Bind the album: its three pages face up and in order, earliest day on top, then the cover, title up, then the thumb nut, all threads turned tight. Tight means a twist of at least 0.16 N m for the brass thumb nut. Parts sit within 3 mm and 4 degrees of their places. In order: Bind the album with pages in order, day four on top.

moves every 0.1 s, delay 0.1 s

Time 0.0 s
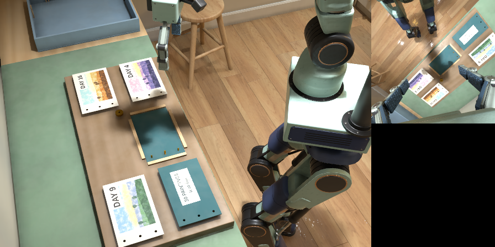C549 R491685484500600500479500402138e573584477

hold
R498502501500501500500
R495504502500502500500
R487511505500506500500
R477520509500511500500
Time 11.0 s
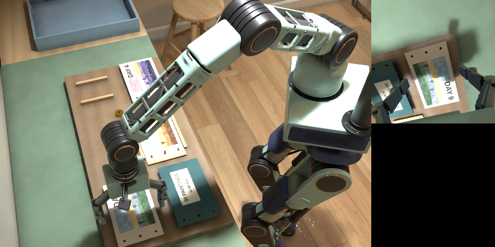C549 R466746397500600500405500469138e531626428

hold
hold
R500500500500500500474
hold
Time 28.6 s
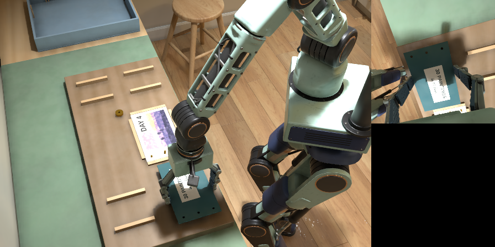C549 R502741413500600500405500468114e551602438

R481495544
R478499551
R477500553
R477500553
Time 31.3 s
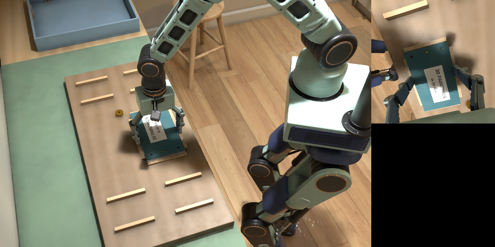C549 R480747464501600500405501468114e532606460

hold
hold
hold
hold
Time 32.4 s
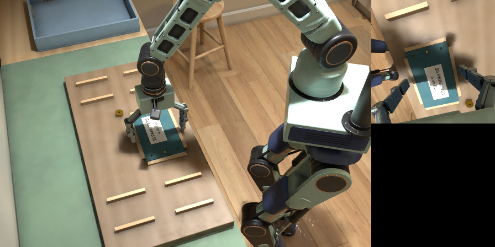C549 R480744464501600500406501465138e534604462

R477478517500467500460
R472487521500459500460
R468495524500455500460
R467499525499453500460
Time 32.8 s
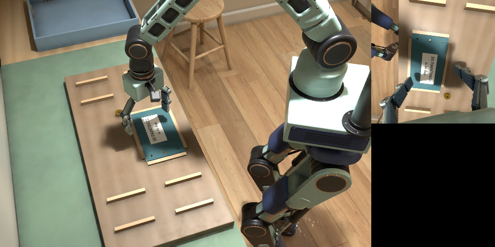C549 R470736472501600501436501423108e531606471

R468500524499453500460
R469500523499454501464
R470500522500457501500
R474502520500463501500
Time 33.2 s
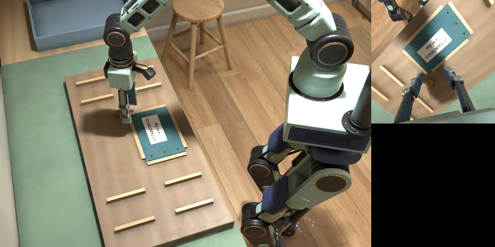C549 R456736483501600500501500400051e524613483

R483506512500475501500
R491510506500486501500
R497510502500495501500
R499508500
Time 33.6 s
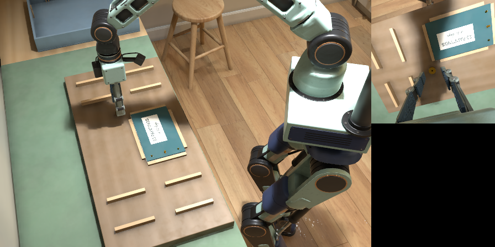C549 R449739487500600500533500406050e520618487

R500504500
R500501500500500500500
R500500500
hold
hold
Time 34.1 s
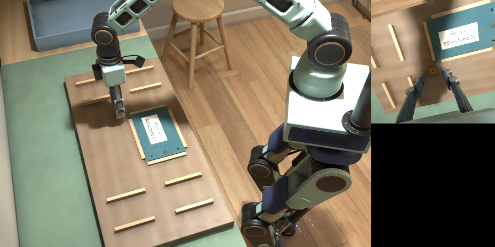C549 R449740488500600500533500406050e520618487

R501502500500500500490
R501505501
R501509502
R501512502
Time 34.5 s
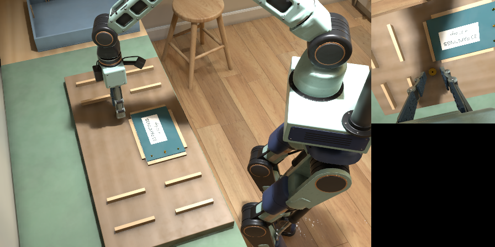C549 R450742488500600500533500406040e519619487

R501510501
R500505500
R500502500
hold
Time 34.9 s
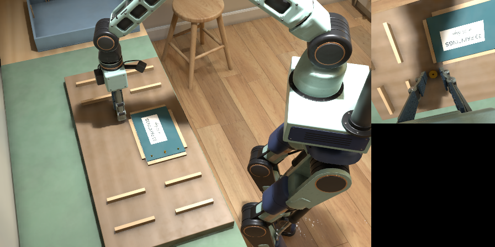C549 R450745488500600500533500406040e518621488

R500500500500500500472
hold
hold
hold
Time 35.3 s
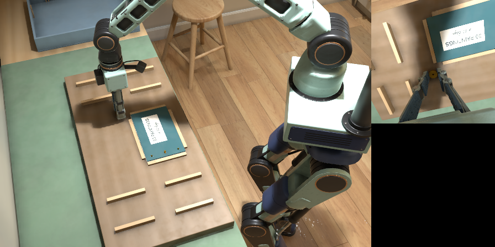C549 R450745488500600500533500406024e518621488

hold
hold
hold
hold
R500495500
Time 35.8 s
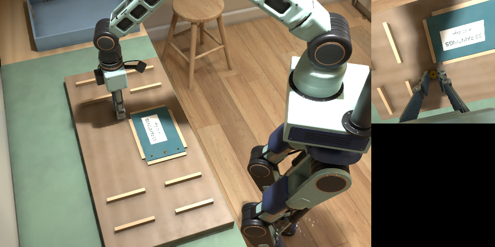C549 R450745488500600500533500406024e518621488

R500489500500499500500
R502481498500495500500
R505477494500487500500
R511483488500473500500
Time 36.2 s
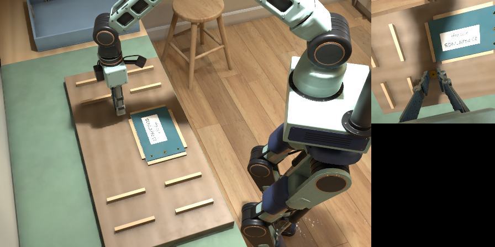C549 R451738487500600500542500409024e522616488

R516493483500461499500
R518499480500455499500
R519500479500451500500
R519499479499451500500
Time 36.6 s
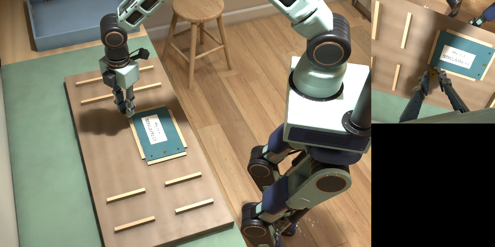C549 R458736479500600501588500453024e526612490

R520499478499451500500
R520500478499452500500
R520500479500452500500
R519500479500451500500
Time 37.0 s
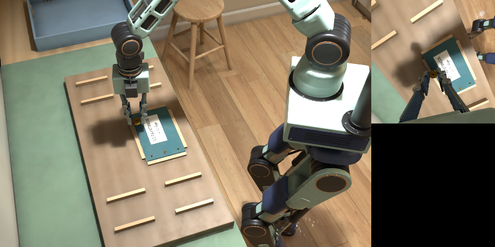C549 R467736469500600500597500525024e529609492

R519500479499451499500
R519500479499451499500
R520500478500451500500
R520500478500451500500
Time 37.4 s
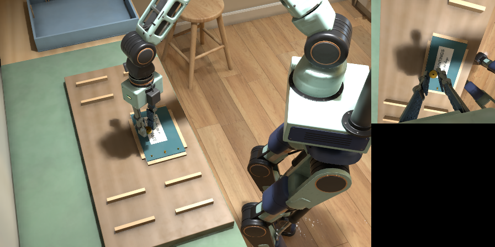C549 R475736460500600500555500584024e531608495

R520500478499451500500
R519500480499452500500
R518500481499454500500
R514503485500466500500
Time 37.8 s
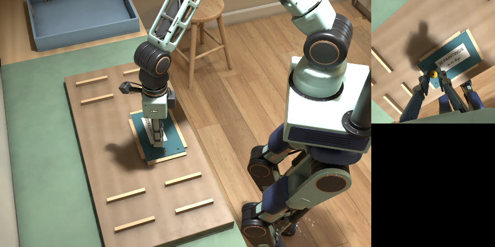C549 R483736451500600500486500599024e531609497

R509507490500478500500
R504508495499489500500
R501507499
R500504500
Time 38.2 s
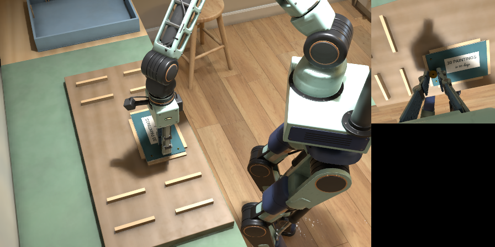C549 R486739448500600499465501594024e529611498

hold
R500500500501500500500
hold
hold
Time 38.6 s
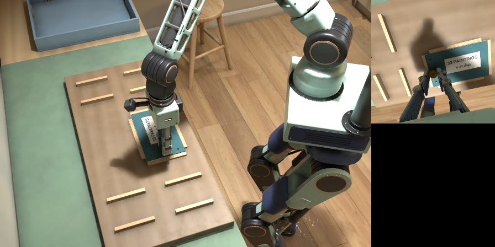C549 R486740448500600500465500594024e529611497

R499500501
hold
R499501501
R500503500
R500505500
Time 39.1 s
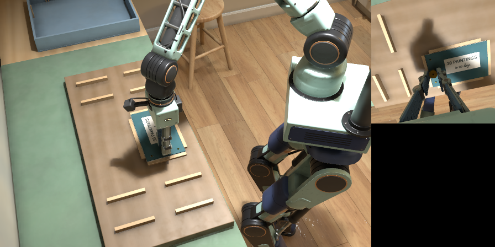C549 R485740448500600500466500594024e528611497

R500506500
R500505500
R500504500
hold
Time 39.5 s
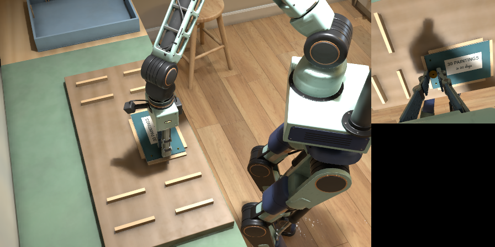C549 R485742448500600500465500594024e527612497

hold
R500501500500514500500
R500501500500529500500
R500501500500542500500
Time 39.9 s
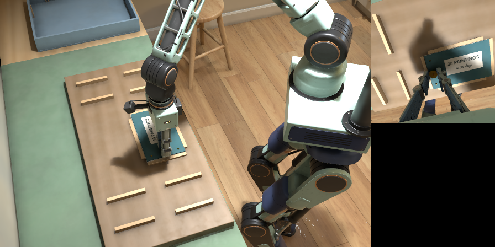C549 R485742448500600500479500598024e528611495

R501501500500551500500
R501501500500555500500
R501501499500555499500
R500501499500556499500
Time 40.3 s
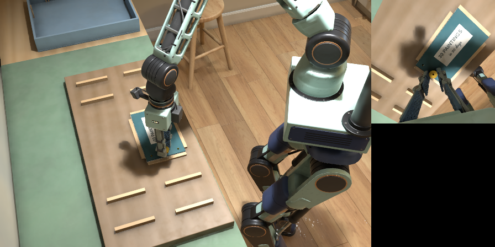C549 R485742449500600500552501586024e530607487

R500501499501554500500
R500501499501555500500
R500502499500556499500
R500502499500555499500
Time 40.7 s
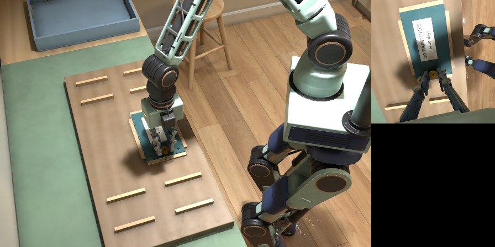C549 R485742449499600500598501521024e532604478

R500502499500556499500
R500502499501555499500
R499502499501555499500
R499502499500555500500
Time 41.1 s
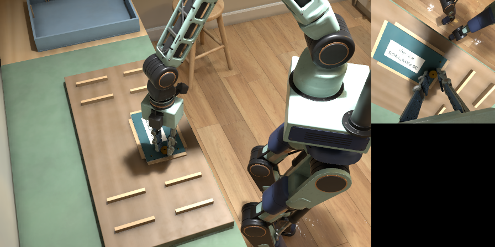C549 R486742449500600500581500442024e534603470

R499502499500555500500
R499502499500555500500
R499502500500555500500
R499502500500555500500
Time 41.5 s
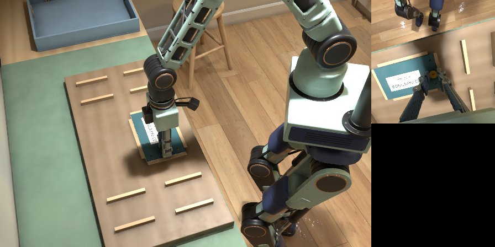C549 R486742448500600500512500401024e537602463

R499502500501555500500
R499502500501555500500
R499502501500555500500
R499502501501556500500
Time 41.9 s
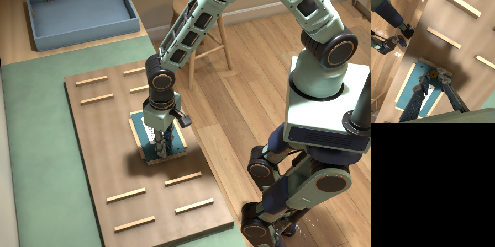C549 R486742448500600500435500424024e539603455

R499502501501556500500
R500502501501555500500
R500502501501556499500
R500502502501555499500
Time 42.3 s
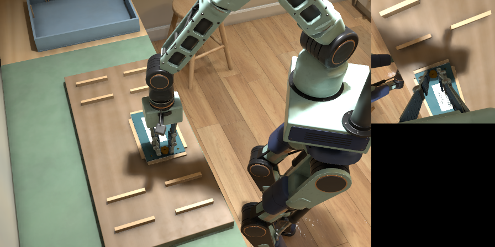C549 R485742448500600500400500497024e541604447

R500502502501555499500
R501502501501556499500
R501502501501555499500
R501502501501555499500
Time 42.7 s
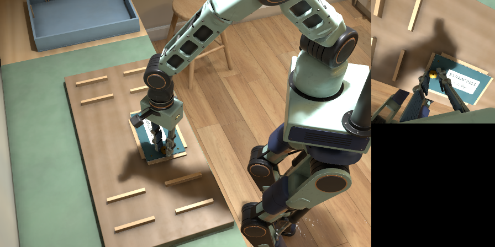C549 R485742448500600500430500572024e543607438

R501502501501553499500
R501502500500546500500
R501502500500535500500
R501502500500521499500
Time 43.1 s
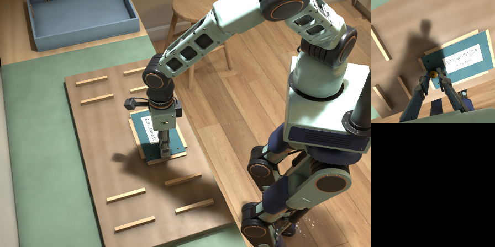C549 R485742449499600500495500600024e545610432

hold
hold
hold
R501502500500499500512
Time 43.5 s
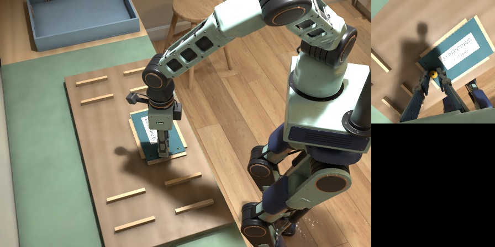C549 R485742449500600500507500600024e545610431

hold
hold
hold
R500500500500493499500
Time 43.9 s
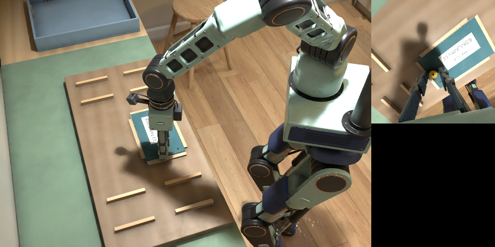C549 R485743449500600500507500600036e545610431

R500500500500480500500
R500500500500465500500
R501500500500453500500
R500500499500447500500
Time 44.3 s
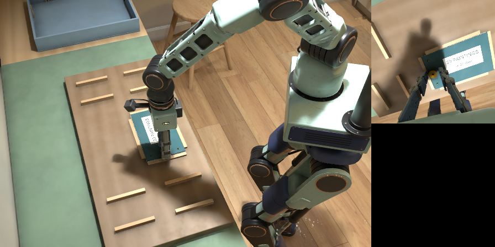C549 R485743448500600500459500591036e543608436

R500500500500446500500
R500499500499445500500
R500500500499445500500
R500500500499446500500
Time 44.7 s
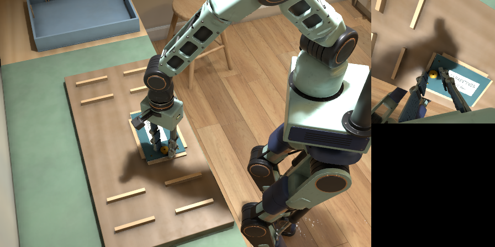C549 R485743448500600500405500532036e541605444

R500500500500446500500
R500499500500445500500
R500499500499444500500
R500500500499445500500
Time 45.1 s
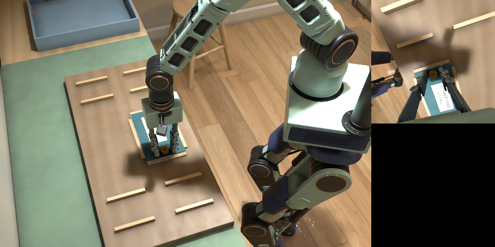C549 R485743448500600500412500453036e539603452

R500500500500445500500
R500500500500445500500
R500500500499446500500
R500500500499445500500
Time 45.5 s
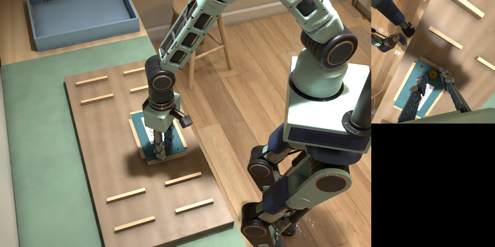C549 R485743448500600500476500403036e537603460

R500500500500446500500
R500500500500445500500
R500500500500445500500
R500500500499445500500
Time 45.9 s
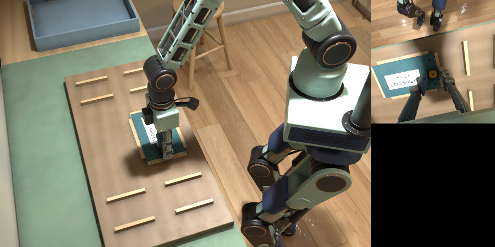C549 R485743448500600500554500416036e535603468

R500500500499445500500
R500500500500445500500
R500500500500445500500
R500500500500446500500
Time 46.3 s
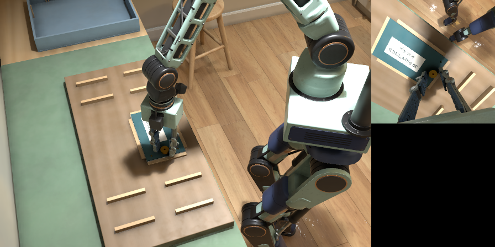C549 R485743448500600500599500484036e533604476

R500500500500446500500
R500500500500445500500
R499500500499445500500
R500500500499446500500
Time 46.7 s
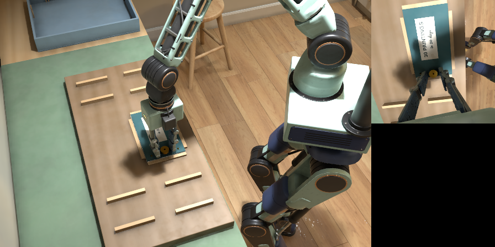C549 R485743448500600500579500562036e530607484

R500500500500445500500
R500500500500445500500
R499500500499446500500
R500500500499451500500
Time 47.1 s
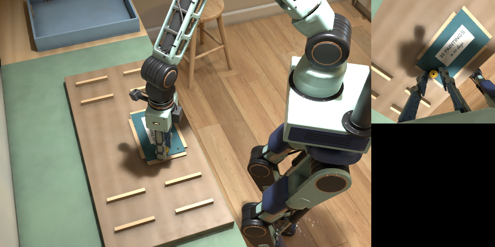C549 R485743448500600500508500600036e528611493

R500500500500459500500
R500500500500473501500
R500501500500488500500
hold
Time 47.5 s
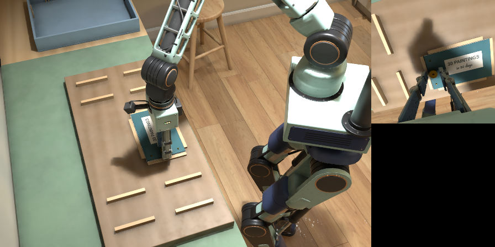C549 R485743448500600500466500594036e527613497

R500500500
R500500500500501500476
hold
R500500500
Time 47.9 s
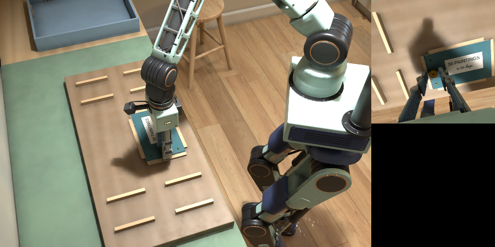C549 R485743448500600500466500594026e527613497

hold
hold
hold
R500500500500507500500
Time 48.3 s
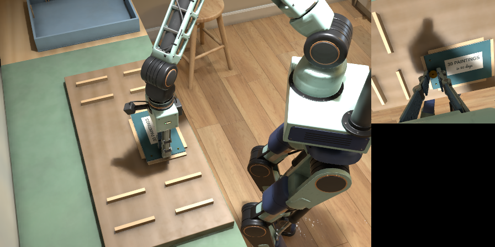C549 R485743448500600500466500594023e527613497

R500500500500520500500
R500500500500535500500
R500500500500547500500
R500500500500553500500
